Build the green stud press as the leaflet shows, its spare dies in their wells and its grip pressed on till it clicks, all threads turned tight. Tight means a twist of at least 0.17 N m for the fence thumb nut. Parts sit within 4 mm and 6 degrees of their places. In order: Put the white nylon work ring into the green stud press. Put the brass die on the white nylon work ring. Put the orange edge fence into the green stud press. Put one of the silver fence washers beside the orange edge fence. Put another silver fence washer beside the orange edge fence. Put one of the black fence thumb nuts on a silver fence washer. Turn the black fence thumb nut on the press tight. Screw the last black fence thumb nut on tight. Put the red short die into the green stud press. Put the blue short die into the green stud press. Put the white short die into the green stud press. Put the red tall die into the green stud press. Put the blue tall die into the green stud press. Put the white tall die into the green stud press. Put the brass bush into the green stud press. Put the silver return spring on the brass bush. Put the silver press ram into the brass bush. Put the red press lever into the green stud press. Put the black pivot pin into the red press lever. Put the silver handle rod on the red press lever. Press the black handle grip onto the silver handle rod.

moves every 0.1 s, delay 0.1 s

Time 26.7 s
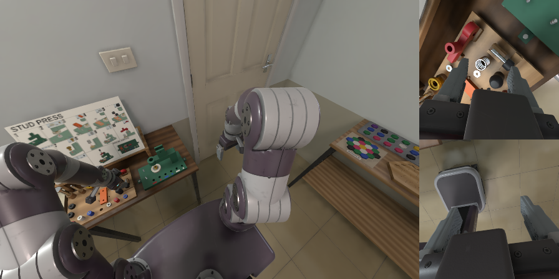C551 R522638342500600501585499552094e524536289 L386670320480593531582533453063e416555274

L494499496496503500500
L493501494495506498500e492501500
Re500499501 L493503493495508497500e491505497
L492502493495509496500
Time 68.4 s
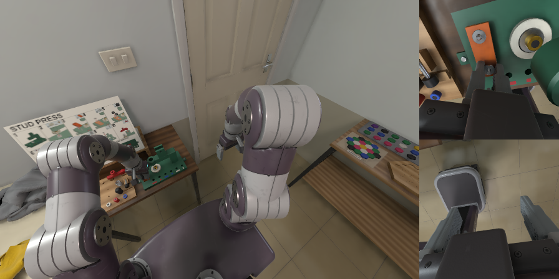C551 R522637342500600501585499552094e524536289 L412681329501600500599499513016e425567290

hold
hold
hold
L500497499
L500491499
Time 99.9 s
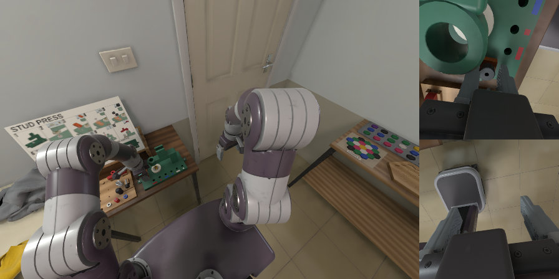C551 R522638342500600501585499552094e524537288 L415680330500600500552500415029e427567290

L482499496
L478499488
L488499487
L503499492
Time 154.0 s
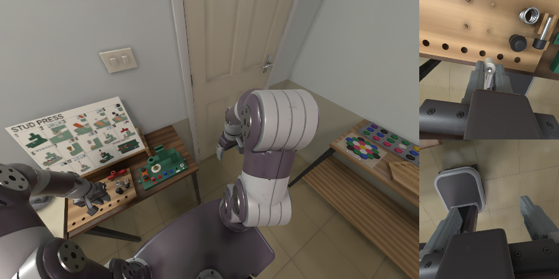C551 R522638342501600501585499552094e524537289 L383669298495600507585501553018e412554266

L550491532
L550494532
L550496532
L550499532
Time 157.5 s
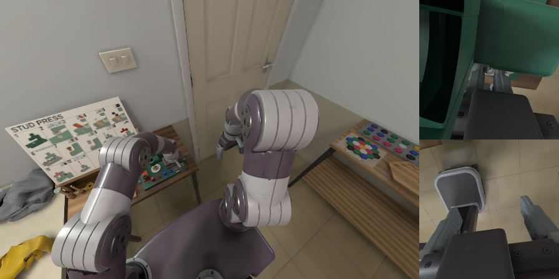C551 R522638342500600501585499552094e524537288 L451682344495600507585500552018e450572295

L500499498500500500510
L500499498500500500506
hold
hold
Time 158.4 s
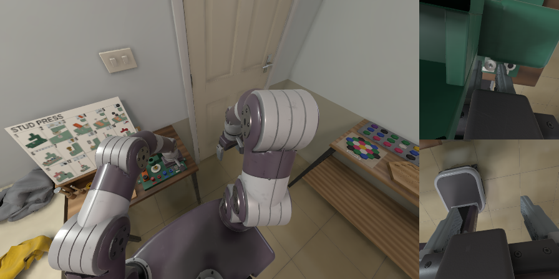C551 R522638342500600500585500552094e524537288 L451676343495600507585500552024e449567291

L473464486501498501500
L460474479
L452488475502499501500
Re500501500 L448499474502498502503e475487487
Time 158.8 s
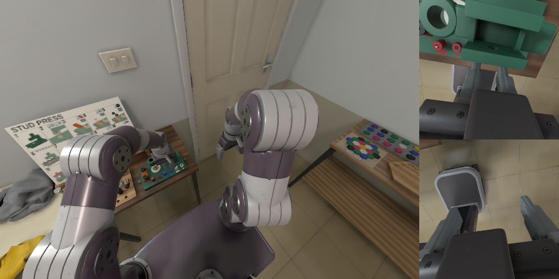C551 R522638342500600500585500552094e524537289 L439664338495599509585500553027e442557282

L446504474502498502500
L445505475501498502500
L444505476501498502500
L443504479502498502504
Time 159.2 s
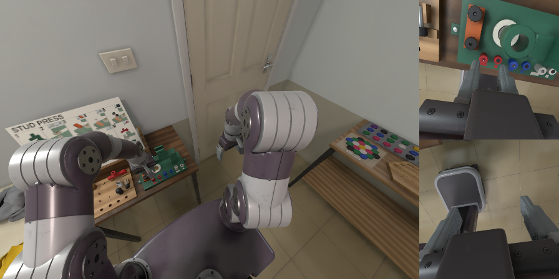C551 R522639342500600500585500552094e524538288 L417665328493599511583500556030e431554278

L443504482502498502500
L442504485502498503500
L441504489502498503500
L440504491502498502504
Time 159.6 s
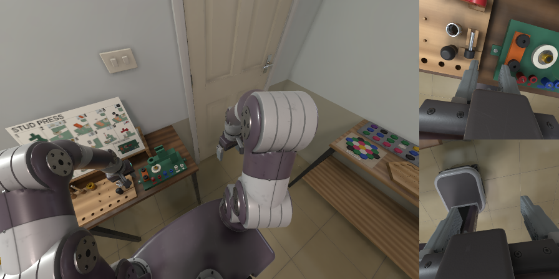C551 R522639342500600501585500552094e524538289 L394667321491599514582499558034e418556275

L440504494501498502500
L440504495501498502500
L440504496502499503500
L441503497502499503504
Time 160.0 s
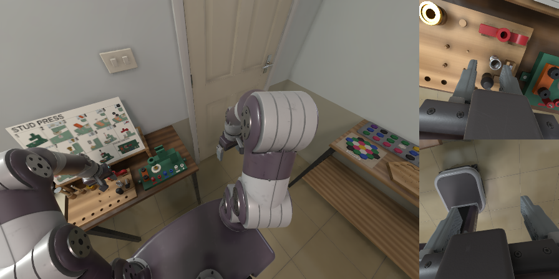C551 R522639342500600501585499552094e524538288 L370669319489598516580499559038e405562274

L442503497502498502500
L451506497502498502500
L464511497
L479511499
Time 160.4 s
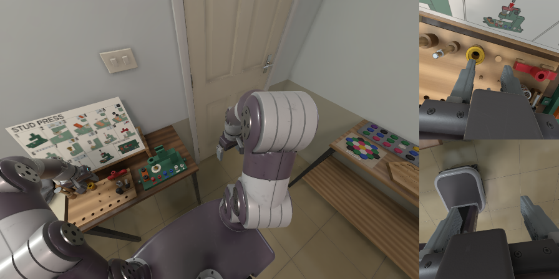C551 R522639342500600501585499552094e525538288 L349671318487597519579499561042e395570273

L491506499
hold
hold
hold
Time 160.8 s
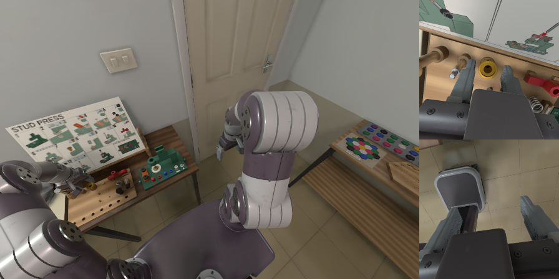C551 R522639342500600501585499552094e524538288 L345674318486597519579499561042e393572273

hold
hold
L501499500
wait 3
L501504499
L501508499
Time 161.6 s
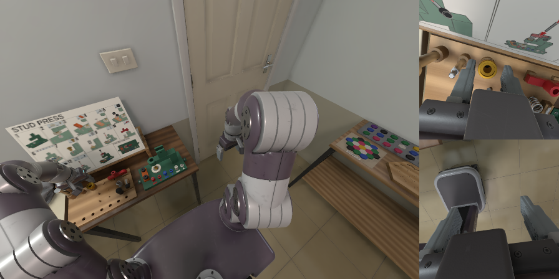C551 R522639342500600501585499552094e524538288 L345674318486597519579500561042e393573273

L501509500
L500508500
L501506499
L501504499
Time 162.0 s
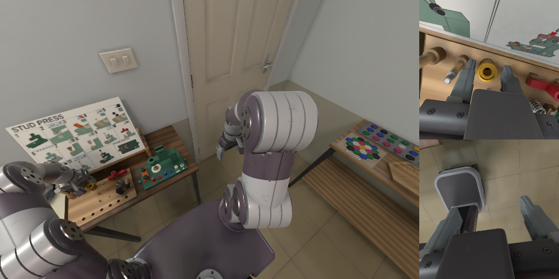C551 R522639342500600501585499552094e524538288 L345678318486597519579500561042e392575274

hold
hold
L500499499500500500482
hold
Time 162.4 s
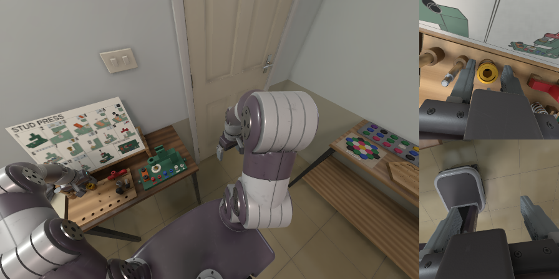C551 R522639342500600501585499552094e524538288 L345679318486597519579500561042e392576274

hold
hold
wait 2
L501491500
L502482500
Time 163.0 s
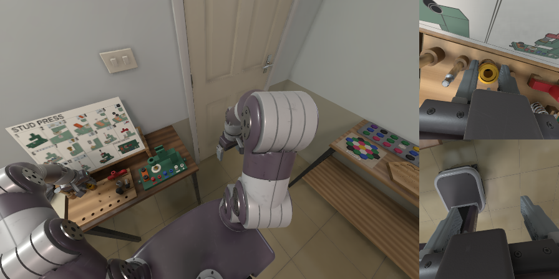C551 R522639342500600501585499552094e525538288 L345678318486597519579500561033e392575274

L507474502500501501500
L516473504500502500500
L530476510500505500500
L542482514500507500500
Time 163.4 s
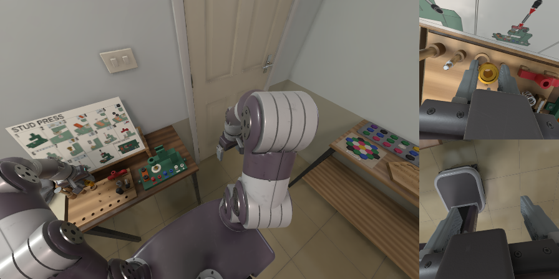C551 R522639342500600501585499552094e524538288 L351668320486597519581500558033e398567273

L548485517500508500500
L550486517500509499500
L550486517500509499500
L550486517500509499500
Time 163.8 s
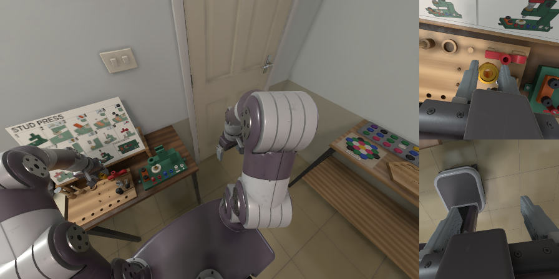C551 R522639342500600501585499552094e524538288 L371662327488597521588501548033e410560275

L550486517500509499500
L550486517500509499500
L550485518500509499500
L550485517500509499500
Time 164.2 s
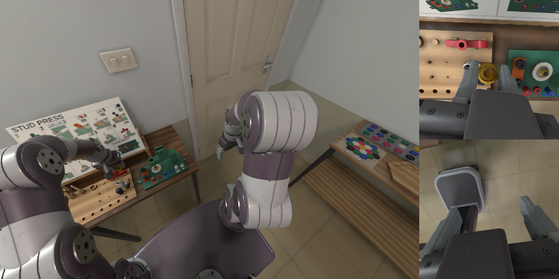C551 R522639342500600501585499552094e524538288 L391657335491597522593501536033e421555276

L550486517500508499500
L550486517500508499500
L548486516500509499500
L545487515501508499500
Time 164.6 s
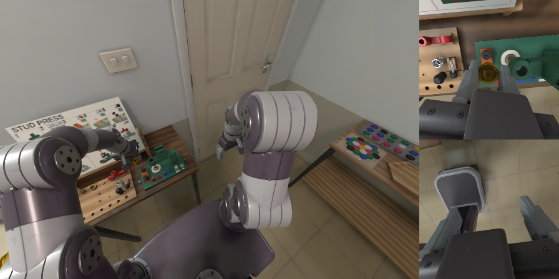C551 R522639342500600501585499552094e524538288 L411651342494597522597500525033e430552277

L535495512501506499500
L523503508500504500500
L511505503
L504502500
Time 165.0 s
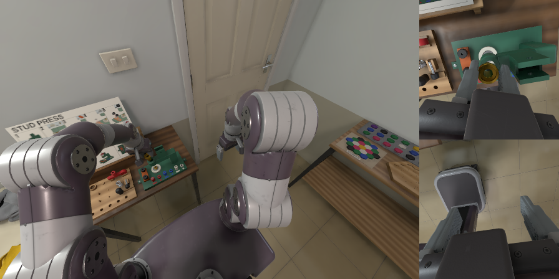C551 R522639342500600501585499552094e524538288 L422651346495597522598501519033e435553279

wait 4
L499499499
hold
hold
hold
L500500498
L500502498500501499500
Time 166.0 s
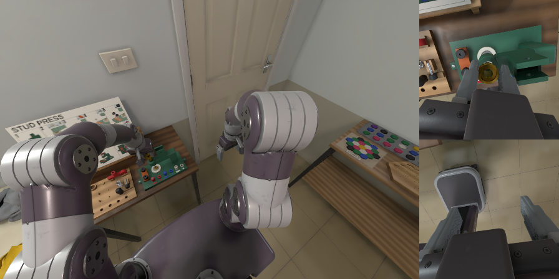C551 R522639342500600501585499552094e524538288 L422651346495597523598500519033e435553279

L500503499
L500504499
L500504499
L500504499
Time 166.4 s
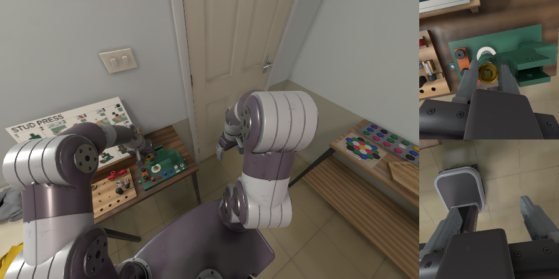C551 R522639342500600501585499552094e524538288 L422653346496597522598499518033e434554280

L500504499
L500504499
L500504498
L500504498
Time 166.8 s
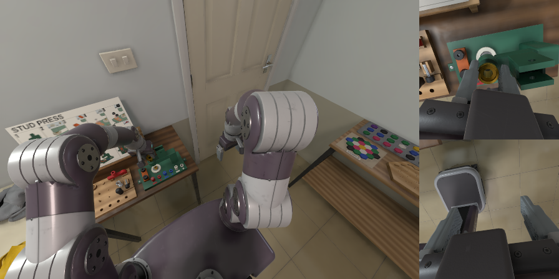C551 R522639342500600501585499552094e524538288 L422655346496597522598499518033e434555280

L500504499
L499504499
L499503499
L500503499
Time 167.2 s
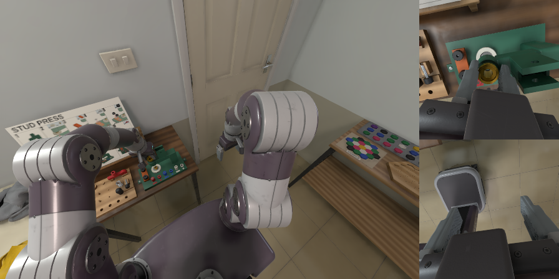C551 R522639342500600501585499552094e524538288 L422657346497597522598499518033e434556281

L500504499
L500504499
L500502499
hold
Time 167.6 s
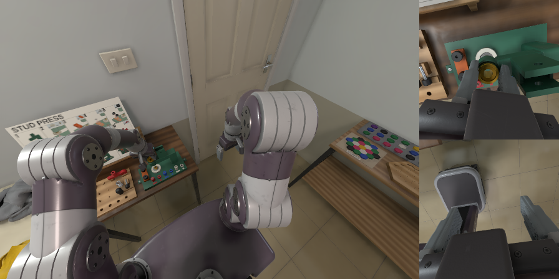C551 R522639342500600501585499552094e524538288 L422659346496597522598499518033e434557282

hold
L500500498500500500510
L500500498500500500506
hold
